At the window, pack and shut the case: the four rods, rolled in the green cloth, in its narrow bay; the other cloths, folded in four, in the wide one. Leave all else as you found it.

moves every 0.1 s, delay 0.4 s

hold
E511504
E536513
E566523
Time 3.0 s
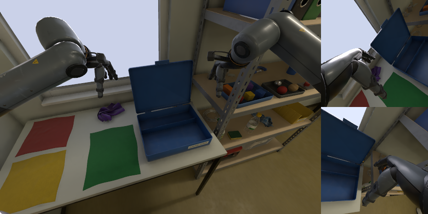C544 R556579361500600500513500599096t517487622i529606624m506607625r482607621e613558276 L451576358500600500486500401096t517513622i529394623m506393625r482393621e384561277 E508543

E586530
E586530
E563523
hold
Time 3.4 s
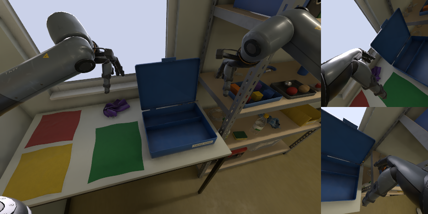C545 R567579356500600500521500598096t517487622i529606624m506607625r482607621e617557267 L462575362500600500478500402096t517513622i529394623m506393625r482393621e388561287 E512545

hold
hold
hold
hold
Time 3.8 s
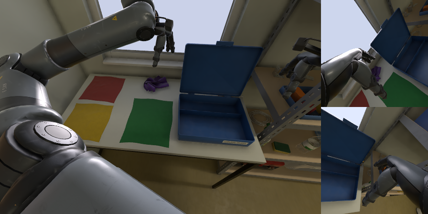C552 R605576329500600500552500586096t517487622i529606624m506607625r482607621e623555228 L508573369500600500447500415096t517513622i529394623m506393625r482393621e414558322 E531551

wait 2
B500500505
B500500518
L499500500 B500500535
R497500501 B500500551
R496499502 L496500501 B500500562
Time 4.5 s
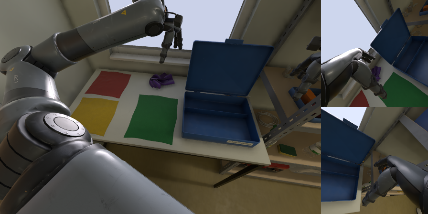C553 R608576326500600500554500584096t517487622i529606624m506607625r482607621e623554225 L512573369500600500445500417096t517513622i529394623m506393625r482393621e416558324 E533552

R497499502 B500500569
L498500500 B500500571
B500500570
B500500565
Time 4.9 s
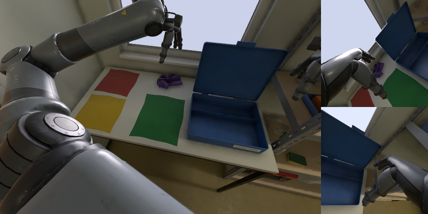C553 R608576326500600500554500584096t517487622i529606624m506607625r482607621e622554225 L512573369500600500445500417096t517513622i529394623m506393625r482393621e416558325 E533552

B500500555
B500500542
R501500499 B500500527
R502500498 L503499499 B500500511
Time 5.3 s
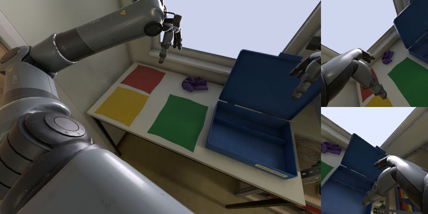C553 R608576327500600499554501584096t517487622i529606624m506607625r482607621e623554225 L511573369500600500445500417096t517513622i529394623m506393625r482393621e416558324 E533552

R503500497
hold
hold
hold
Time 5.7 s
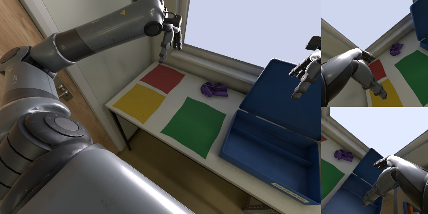C553 R608576326500600499554500584096t517487622i529606623m506607625r482607621e623554225 L511573369500600500445500417096t517513622i529394623m506393625r482393621e416558324 E533552

hold
L500500500
hold
hold
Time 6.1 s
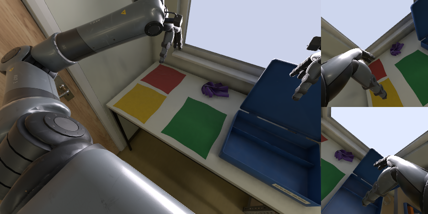C553 R608576326500600500554500584096t517487622i529606624m506607625r482607621e623554225 L512573369500600500445500417096t517513622i529394623m506393625r482393621e416558324 E533552

hold
E498499
E482495
E453488
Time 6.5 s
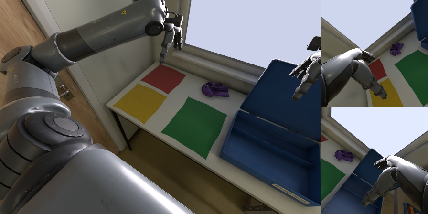C553 R608576326500600499554500584096t517487622i529606624m506607625r482607621e623554225 L512573369500600500445500417096t517513622i529394623m506393625r482393621e416558324 E533552

E419480
E393474
E382471
E390473
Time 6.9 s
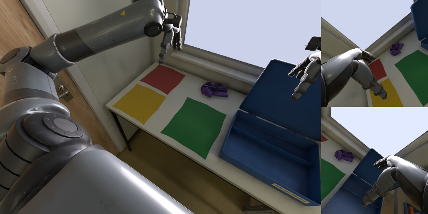C552 R606576328500600499553500585096t517487622i529606624m506607625r482607621e623554227 L510573369500600500446500416096t517513622i529394623m506393625r482393621e415558323 E532552

E415479
E449488
hold
hold
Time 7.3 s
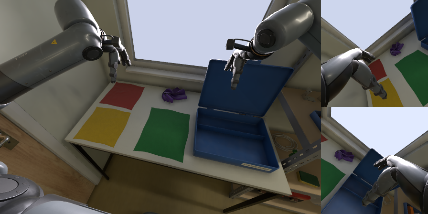C548 R568578356500600500522500598096t517487622i529606623m506607625r482607621e617556266 L464574363500600500477500403096t517513622i529394623m506393625r482393621e389560289 E513547

hold
hold
hold
hold
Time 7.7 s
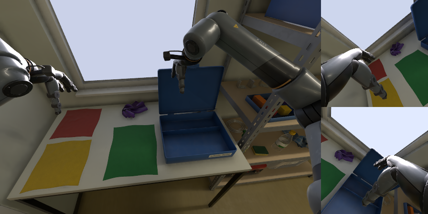C543 R519580370500600500487500599096t517487622i529606624m506607625r482607621e597558303 L419576340500600500512500401096t517513622i529394623m506393625r482393621e375562244 E493542

hold
R499500499499500501500
R495502498498501503500
R491504496496501507500e500502500
R486505494494502510500e500501500
R483504492492503513500e498501501
R479504490490504516500e498503501
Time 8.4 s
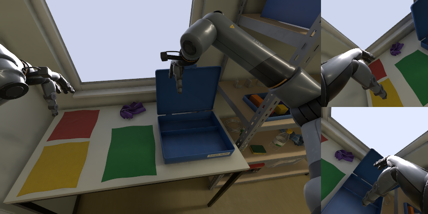C543 R518580370500600499486501599096t517487622i529606624m506607625r482607621e596558304 L418576340500600500513500401096t517513622i529394623m506393625r482393621e375562243 E492542

R476504489487505519500e498505501
R473502488484507521500e496506502
R470499488481509524500e497508501
R470495489478511526500e497507501
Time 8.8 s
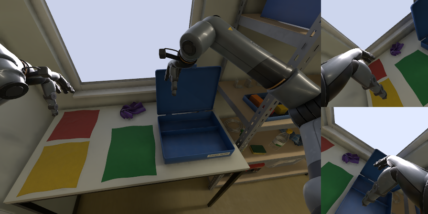C543 R513581368489599493488506599096t517487622i529606624m506607625r482607621e595559304 L418576340500600500513500401096t517513622i529394623m506393625r482393621e375562243 E492542

R470490490475513527500e497507501
R471485494471515529500e497507501
R473481499468518530500e496509501
R477477507464520530500e496509501
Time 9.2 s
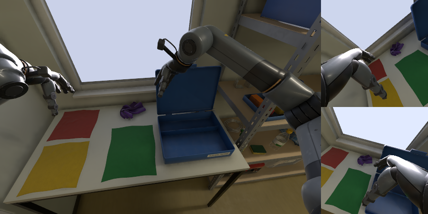C543 R499582362455585472493528596096t517487622i529606623m506607625r482607621e594561305 L418576340500600500513500401096t517513622i529394623m506393625r482393621e375562243 E492542

R482475514460521531500e496509501
R488473523457522531500e496511500
R495472532455523531500e495510501
R501472541453524531500e495508501
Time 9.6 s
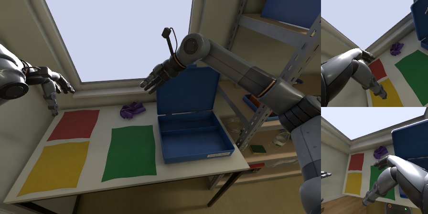C543 R485574359419542460494563577096t517487622i529606623m506607625r482607621e593565305 L418576340500600500513500401096t517513622i529394623m506393625r482393621e375562243 E492542

R508472548451523532500e495506501
R515474553449523533500e494506502
R523479558448523534500e494506502
R531484563447524536500e494504502
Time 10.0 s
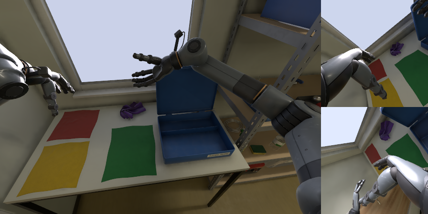C543 R478560369403480484476592530096t517487622i529606623m506607625r482607621e590568306 L418576340500600500513500401096t517513622i529394623m506393625r482393621e375562243 E492542

R539486565446526538500e495501502
R546487561449527538500e497497502
R548489551455527536500
R547493539459526533500
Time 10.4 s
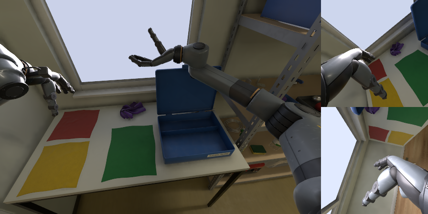C543 R485548394427448545435573479096t517487622i529606623m506607625r482607621e588570307 L418576340500600500513500401096t517513622i529394623m506393625r482393621e375562243 E492542

R544498528462524532500
R542502520465523532500
R537508513466522531500
R532512506468521529500e500493502
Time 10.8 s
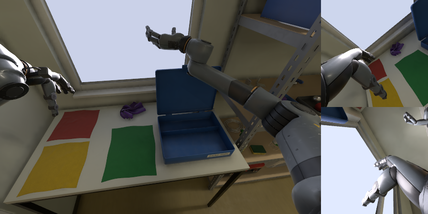C543 R506545422479477595402506480096t517487622i529606623m506607625r482607621e586569308 L418577340500600500513500401096t517513622i529394623m506393625r482393621e375562243 E492542

R527513500470520528500e501492501
R522514494471519526500e500493501
R517514490473518523500e499493501
R513514487475517521500e499494501
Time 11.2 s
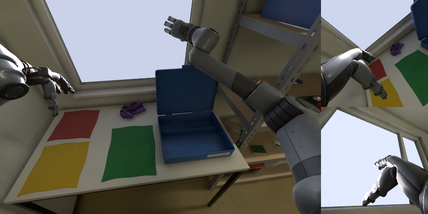C543 R524549432511530595411460523096t517487622i529606623m506607625r482607621e586566309 L418577340500600500513500401096t517513622i529394623m506393625r482393621e375562243 E492542

R510513486478516519500e500494501
R508513485480514516500e501493501
R506510485482512513500
R504508485484511511500
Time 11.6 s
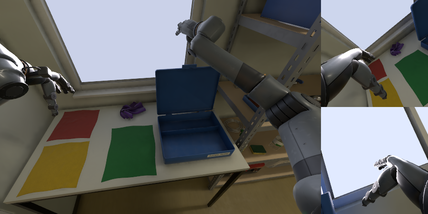C543 R535557429514572567442451565096t517487622i529606623m506607625r482607621e586563309 L418576340500600500513500401096t517513622i529394623m506393625r482393621e375562243 E492542

R503507486486510509500
R502505489489508507500
R501503491492506505500
R501503494494504503500
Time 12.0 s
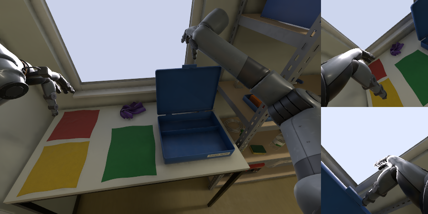C543 R538563423506590543468461586096t517487622i529606623m506607625r482607621e586561309 L418576340500600500513500401096t517513622i529394623m506393625r482393621e375562243 E492542

R501502496
R500500498499500501500
hold
hold
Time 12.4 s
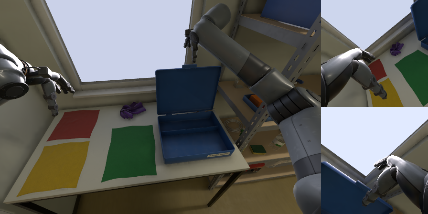C543 R539566416498597524486476596096t517487622i529606623m506607625r482607621e586561310 L418576340500600500513500401096t517513622i529394623m506393625r482393621e375562243 E492542

hold
R500501502499500500500t500505501i499495501m500494500r501494500
R500502503t500511502i499489501m500489500r501489500
R499503504498500499500i499489501m500488500r501488500
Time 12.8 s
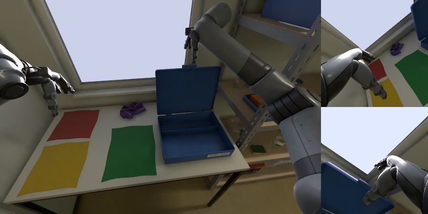C543 R539567415497598521488479597096t517487622i529606623m506607625r482607621e586561310 L418576340500600500513500401096t517513622i529394623m506393625r482393621e375562243 E492542

R499504505497500499500t500512500i499488500m500488500r501488500
R499505506496500499500t500511500i499488500m500488500r501488500
R500506507496501499500t500511500i499488500m500488500r501488500
R499507507496500499500t500512500i499488500m500488500r501488500
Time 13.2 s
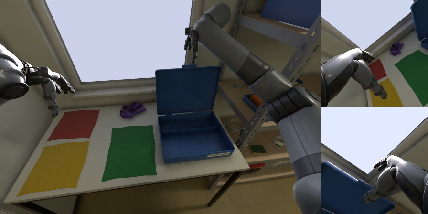C543 R539567416497598520488480597087t517494624i528598625m506599625r483599621e585560310 L418576340500600500513500401096t517513622i529394623m506393625r482393621e375562243 E492542

R500508506496500500500t500512500i499488500m500488500r501488500
R500509505496500500500t500510500i499488500m500488500r501488500
R500510504497500499500t500509500i500495500m500495500r500495500
R499511503497500499500t500504500i500496500m500495500r500495500
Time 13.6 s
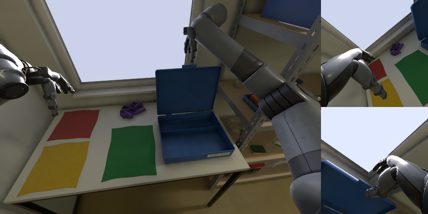C543 R539570419499599514488486598060t517507624i527583625m506585625r484584621e580558312 L418576340500600500513500401096t517513622i529394623m506393625r482393621e375562243 E492542

R500511502497500499500t500503500m500497500
R500511501498500500500t499500500i500499500m500499500
R500512500498500500500t500506499i500496499m500498499
R500512498t500502500i500499500m500499500e503503499
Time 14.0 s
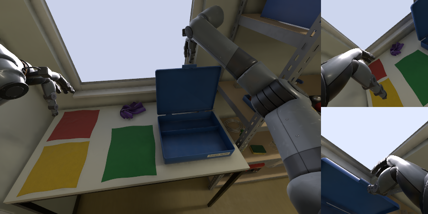C543 R538573420499600508487492599037t517518624i526572625m506573625r485573621e576557314 L418576340500600500513500401096t517513622i529394623m506393625r482393621e375562243 E492542

R501511498499500500500t500505499i500497499e506502497
R501510498t500499500i500501500e504504499
R500509497i500501500
R500507498
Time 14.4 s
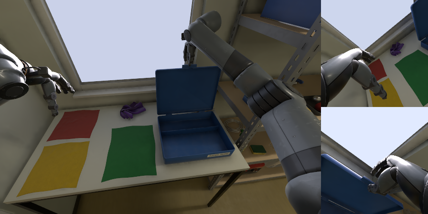C543 R538578421500600505487495599032t517521624i526570625m506571624r485570621e574558314 L418576340500600500513500401096t517513622i529394623m506393625r482393621e375562243 E492542

R500504499
R500502499
hold
hold
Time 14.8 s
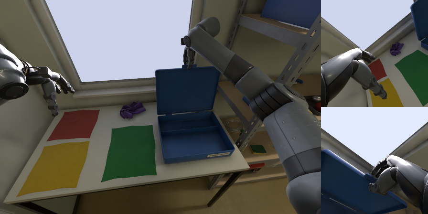C543 R538583420500600504487496599029t517524623i526569624m506570625r485570621e576560314 L418576340500600500513500401096t517513622i529394623m506393625r482393621e375562243 E492542

hold
hold
R501499499
hold
R501500500
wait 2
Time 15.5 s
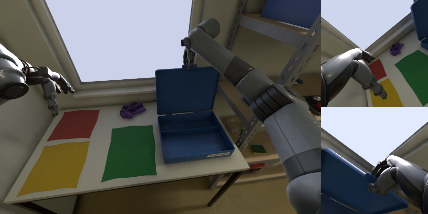C543 R538584420500600504487496599030t517523623i526569624m506570625r485570621e576561313 L418576340500600500513500401096t517513622i529394623m506393625r482393621e375562243 E492542

Rt500502500i500498500m500497500r500497500
Rt500504500i500496500m500495500r500495500
Rt500504500m500495500r500495500
Rt500504500i500496500m500495500r500495500
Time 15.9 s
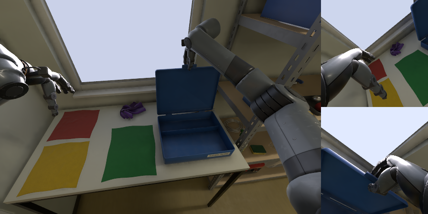C543 R539584419500600504487496599030t517523623i526569624m506570625r485570621e576561313 L418576340500600500513500401096t517513622i529394623m506393625r482393621e375562243 E492542

Rt500503500i500496500m500495500r500495500
Rt500503500i500496500m500495500r500495500
Rt500503500i500496500m500495500r501494500
Rt500504500i500496500m500495500r501494500
Rt500504500i500496500m500494500r501494500
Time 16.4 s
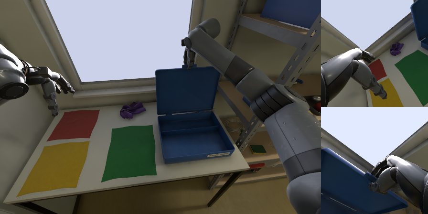C543 R539584419500600504487496599021t517527623i525566624m506565625r486565621e576561313 L418576340500600500513500401096t517513622i529394623m506393625r482393621e375562243 E492542

Rt500504500i500495500m500494500r500500499
Rt500504500i500495500m500494499
Rt500499500i500495500m500499499
Ri500495500
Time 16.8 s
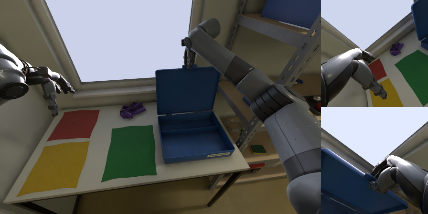C543 R539584419500600504487496599012t517531623i525561625m506559625r486559622e576561313 L418576340500600500513500401096t517513622i529394623m506393625r482393621e375562243 E492542

Rt500504499i500499499m500497499
Rt501509498i500498499m500496499
Rt501513497i500497498m500496499
Ri500495498m500496498
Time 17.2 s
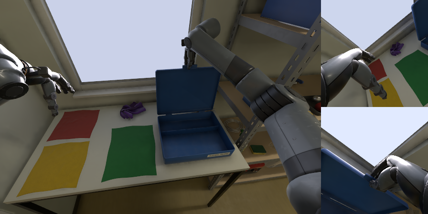C543 R539584419500600504487496599006t517533624i524556625m506555625r486558621e576561313 L418576340500600500513500401096t517513622i529394623m506393625r482393621e375562243 E492542

Rm500495498
hold
Rm500494498
hold
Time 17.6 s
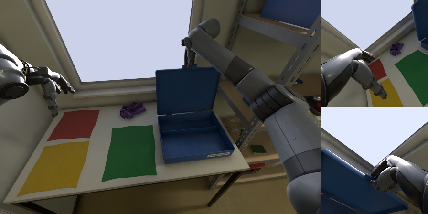C543 R539584419500600504487496599004t517535623i524555625m506555625r486559621e576561313 L418576340500600500513500401096t517513622i529394623m506393625r482393621e375562243 E492542

hold
R501499496
R501498491502501500500
R502498486504501500500
R503498482505500501500
R504497477506500501500
R504498475506500501500
R504499474507500501500
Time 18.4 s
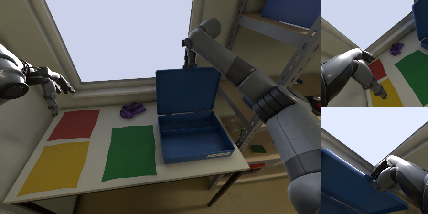C543 R539584418500600505488495599004t517535623i524555624m506555626r486559621e579562312 L418576340500600500513500401096t517513622i529394623m506393625r482393621e375562243 E492542

R504499474507500501500
R504500473507500501500e527507478
R505501473507500501500e526504478
R505501474507500501500
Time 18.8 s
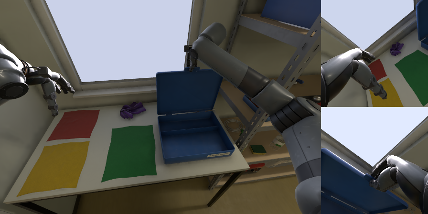C543 R540583409499599514488486598004t517535624i524555624m506555626r486559621e591567306 L418576340500600500513500401096t517513622i529394623m506393625r482393621e375562243 E492542

R505501474507500501500
R504502474507500501500
R504504474507500501500
R505505474507500501500
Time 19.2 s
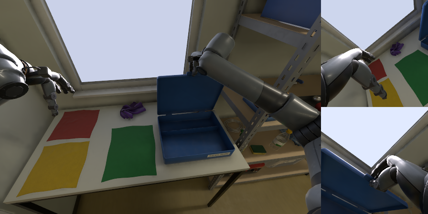C543 R541583398497597525488475596004t517534624i524555624m506555626r486559621e603570296 L418576340500600500513500401096t517513622i529394623m506393625r482393621e375562243 E492542

R505505474507500501500
R504506475507500501500
R504507475508500501500
R504508475508500501500e512504474
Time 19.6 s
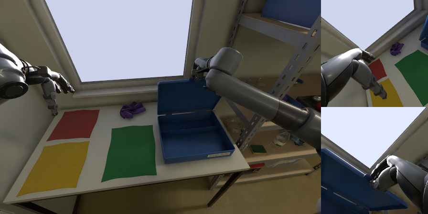C543 R543585387496593535489464593004t517534624i524554624m506554626r486559621e611573286 L418576340500600500513500401096t517513622i529394623m506393625r482393621e375562243 E492542

R503510475507500501500e511504474
R503511475507500501500
R503512475507500500500
R503512476507500500500
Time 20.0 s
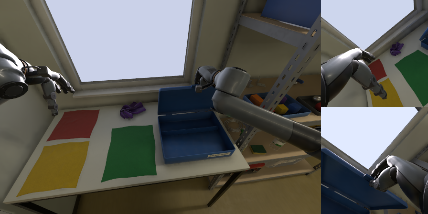C543 R544588377494589546489454588004t517534624i524554624m506554626r486559621e618576275 L418576340500600500513500401096t517513622i529394623m506393625r482393621e375562243 E492542

R503513477507500501500
R503514477507500501500
R503515477507500501500e499516469
R503514480507500501500e497515471
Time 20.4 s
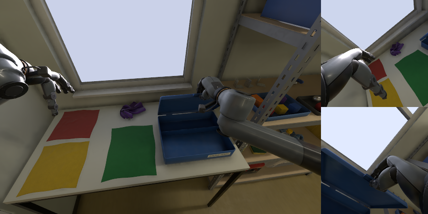C543 R546593367494583556490444582004t517534624i524554624m506554626r486559621e621579263 L418576340500600500513500401096t517513622i529394623m506393625r482393621e375562243 E492542

R502513483506500500500e496514475
R502510487504500500500
R501507491502500500500
hold
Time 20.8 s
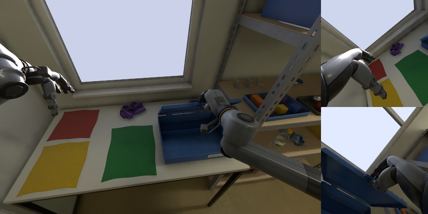C543 R547598359492577563491436577004t517534624i524554624m506554626r486559621e622587250 L418576340500600500513500401096t517513622i529394623m506393625r482393621e375562243 E492542

hold
hold
R501502497501500501500
R502506494503499501500
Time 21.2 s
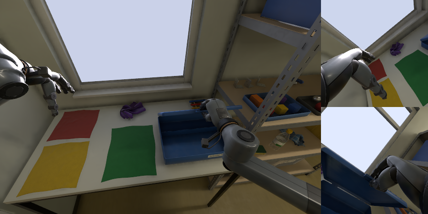C543 R548603352492572569491430571004t517534624i524554624m506554626r486559621e620592241 L418576340500600500513500401096t517513622i529394623m506393625r482393621e375562243 E492542

R502510491504499501500i500497499m500495497
R503514490505500501500
R503518487506500501500e485518471
R503520486507500501500e482517468
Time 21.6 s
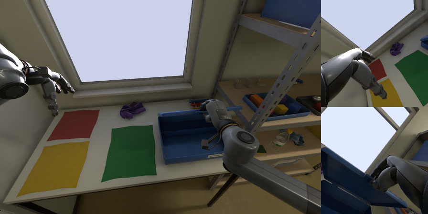C543 R548604352492571570491430570004t517534624i524554624m506554625r486559621e620593240 L418576340500600500513500401096t517513622i529394623m506393625r482393621e375562243 E492542

R503521486507500501500e481516468
R503522486506500501500e483511472
R503523487506500501500e490504480
R503524489506500501500
